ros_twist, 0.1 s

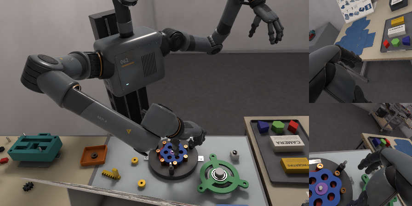R 534 -66 108, -3 0 -100, -1 100 0, 75, tips 17 4 124, 28 94 125, 6 96 124, -13 40 67. L 370 504 281, 0 0 -100, -100 0 0, 96, tips 17 13 122, 29 -106 123, 6 -107 125, -18 -107 121. Base. Camera 935 -372 663, -72 37 -58, 53 84 -12

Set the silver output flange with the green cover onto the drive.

right_twist: {linear: {x: 0.233, y: 0.083, z: -0.003}, angular: {x: 0.02, y: -0.07, z: -0.05}}
right_gripper: {position: 0.056}
right_thumb: {thumb_x: 0.001, thumb_y: 0.053, thumb_z: -0.003}
right_index: {index_x: -0.004, index_y: -0.054, index_z: -0.003}
right_middle: {middle_x: 0.000, middle_y: -0.060, middle_z: -0.006}
right_ring: {ring_x: 0.000, ring_y: 0.000, ring_z: 0.000}
left_twist: {linear: {x: 0.000, y: 0.000, z: 0.000}, angular: {x: 0.00, y: 0.00, z: 0.00}}
left_gripper: {position: 0.096}
left_thumb: {thumb_x: 0.000, thumb_y: 0.000, thumb_z: 0.000}
left_index: {index_x: 0.000, index_y: 0.000, index_z: 0.000}
left_middle: {middle_x: 0.000, middle_y: 0.000, middle_z: 0.000}
left_ring: {ring_x: 0.000, ring_y: 0.000, ring_z: 0.000}
cmd_vel: {linear: {x: 0.000, y: 0.000}, angular: {z: 0.00}}
